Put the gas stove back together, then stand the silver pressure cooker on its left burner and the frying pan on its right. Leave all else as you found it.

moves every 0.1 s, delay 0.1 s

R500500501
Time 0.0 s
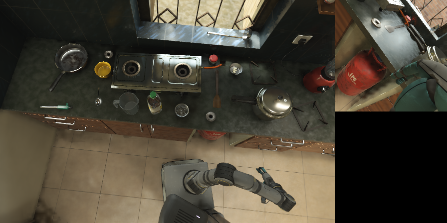C573 R631807249500600500489500599081t513490603i518589604m503590605e566747253

R496502509500497500500
R491504521500493500500
R483508537500487500500
R478511549500482500500
R474513556500479500500
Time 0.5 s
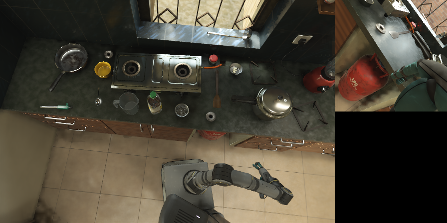C573 R626810260500600500475500597081t513490603i518589604m503590605e562745253

R473513559500479500500
R473513559500479500500
R473514559500478500500
R473514559500478500500
R473514559500478501500
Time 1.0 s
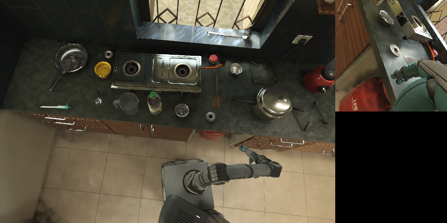C573 R614816286501600500444501583081t513490603i518589604m503590605e558745255

R473514559500479501500
R473514559501479500500
R473514559501479500500
R473513559501479500500e501514535
R475513555500480500500
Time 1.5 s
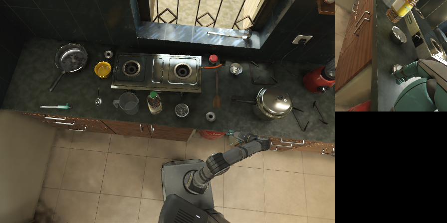C573 R602822313500600500420500560081t513490603i518589604m503590605e559749268

R479511548500483500500
R483509538501486500500
R486507530501489500500
R490505521501492500500
hold
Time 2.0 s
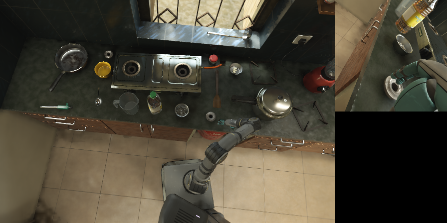C573 R594826330500600500409500541081t513490603i518589604m503590605e559755279

hold
hold
hold
B503503497
B510511490
B520522482
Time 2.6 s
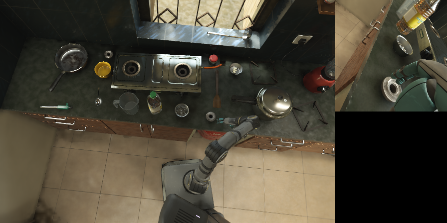C573 R594826331500600500409500541081t513490603i518589604m503590605e558755281

B529532474
B536539467
B540543464
B540543463
B538540465
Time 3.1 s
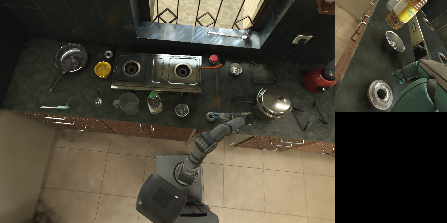C573 R584827341500600500414500550081t513490603i518589604m503590605e542755296

B532535470
B524527478
B514516487
hold
hold
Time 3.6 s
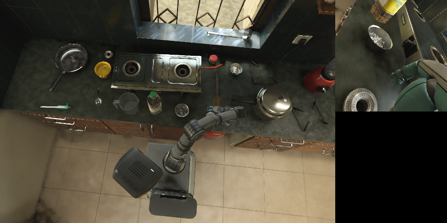C573 R578827349500600500418500557081t513490603i518589604m503590605e534755306

hold
hold
hold
hold
R498510501
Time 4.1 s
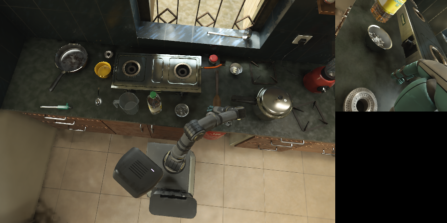C573 R578827349500600500418500557081t513490603i518589604m503590605e534755305

R495521502
R494531503
R494534504
R497532503
R498527501
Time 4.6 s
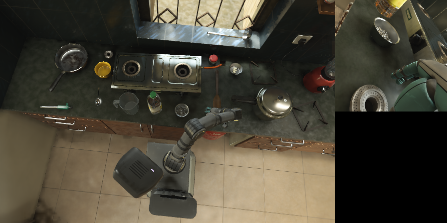C573 R576839350500600500418500557081t513490603i518589604m503590605e536758308

R499521500
R500517500
hold
R500504500
hold
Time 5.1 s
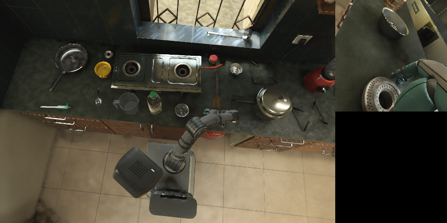C573 R576846350500600500418500557081t513490603i518589604m503590605e537760310

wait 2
Rt500502501i500498501m500497500
Rt500508501i500492501m500492500
Rt500511501i500489501m500488500
Rt500512500i500488500m500488500
Rt500506500i500496500m500497500
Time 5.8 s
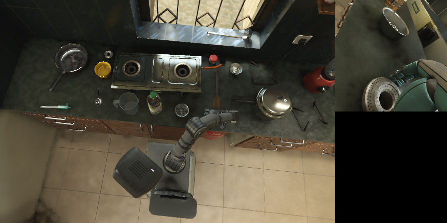C573 R576846350500600500418500557068t513499605i518579606m503580605e537760310

Rt500509501i500496501m500498500
Rt501523500i499487501m500495500
Rt502536495i499477499m500489499
Rt502536494i499475498m500488499
Rt502536493i499474497m500487498
Rm501486498
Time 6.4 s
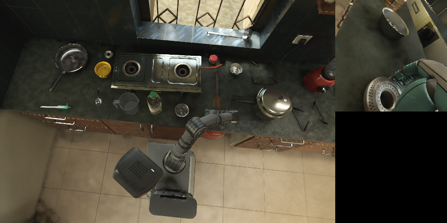C573 R576846350500600500418500557059t513505605i518576606m503576605e537760310

Ri499474497
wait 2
R501489500
R500476501500501500500
R497461505500502500500
R493453511500505500500
R486451522500509500500
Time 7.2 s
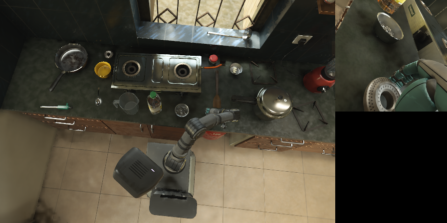C573 R575837351500600500419500559059t513504605i518576606m503576605e534755306

R480455533500513500500
R474462542500516500500e477489494
R471468547500518501500
R469474550500519500500
R468477551501519500500
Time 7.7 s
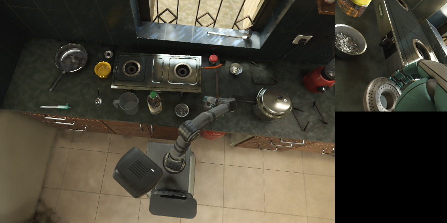C573 R565819367500600499434501575059t513504605i518576606m503576605e525751303

R467481552501520500500
R467483552501520500500
R467488553500521500500
R467492554501521500500
R466496555501521500500
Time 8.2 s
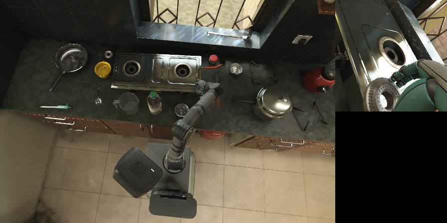C573 R550811391500600499461501592059t512504605i518576606m503576605e517751307

R466500555501521500500
R467503554501521500500
R468504553501520500500e477526531
R471504548501518499500
R475504541500516499500
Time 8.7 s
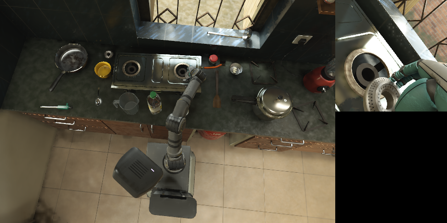C573 R535811415499600500492500600059t512504605i518576606m503576605e508761319

R480503532500513499500
R485502525501510500500
R491501515501506500500
Rt504536493m501488499
hold
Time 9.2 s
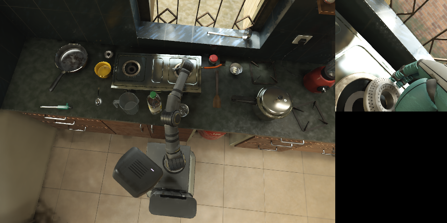C573 R527813427500600500509500600059t512504605i518576606m503576605e505770326

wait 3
R501499500
hold
hold
R501505499
R501511499
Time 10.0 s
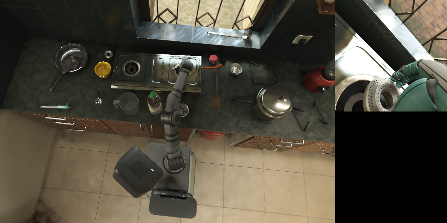C573 R527813428500600500509500600059t514504605i518576606m503576605e505770326

R501519499500500499500
R501522499
R500523499
R500521499t501536493
R500518500
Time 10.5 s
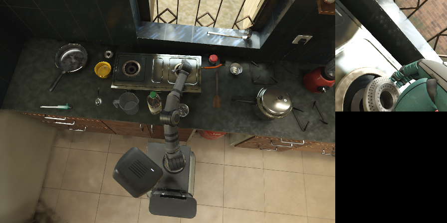C573 R527822427501600500509500600059t514504605i518576606m503576605e504770326

R501514500
R501510500
R501508499
R501506499
R501507499
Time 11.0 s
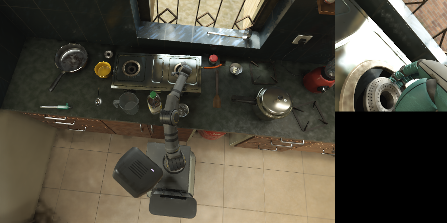C573 R527827427501600501509499600059t513504605i518576606m504576605e503771327

hold
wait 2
R501501500
R501497500500500501500
R501496500500500504500
R502496499500500508500
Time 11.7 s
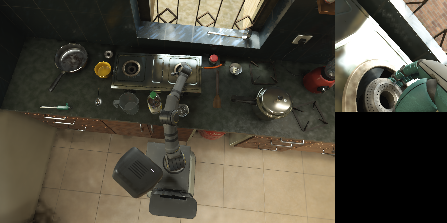C573 R527827427501600501509499600059t513504605i518575606m504576605e504770327

R502496499500500510500
R502496499500500509500
R501497500500500508500t504536493
R501498500500500506500
R501498500500500504500
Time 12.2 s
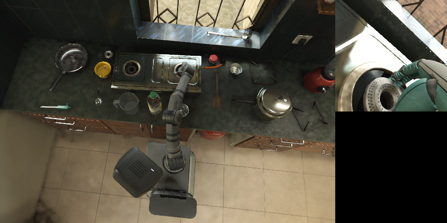C573 R527826427488599501509501600059t513504605i518575606m504576605e508770327

R501498500500500502500
hold
hold
hold
R500499500500500494500
R499499500499500488500
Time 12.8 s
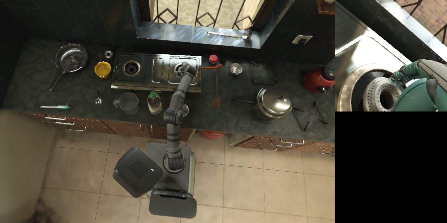C573 R527826427485599500509501600059t514504605i518575606m504576605e508770327

R498499500499500489500
R499500500
R500502499
R500503499
R500504500
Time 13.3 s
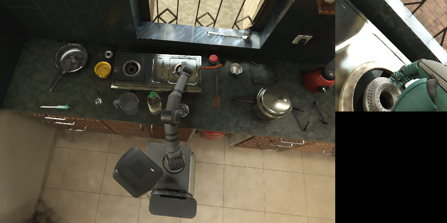C573 R527827427496600499509501600059t514504605i518575606m503576605e505771327

R501504500
R501505500
R501504500
hold
hold
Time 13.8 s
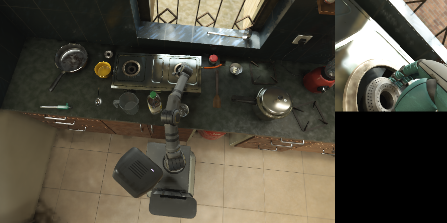C573 R527829427496600500509501600058t514504605i518575606m503575605e505771327

R500500500500500500500t501536493
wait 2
R501501500t501528496i498481498m501491499
Rt500510500i499494500m500497500
Rt501500500i500501500m500501500
Rt500499500i501501500m500502500
Rt500499500i500502500m500502500
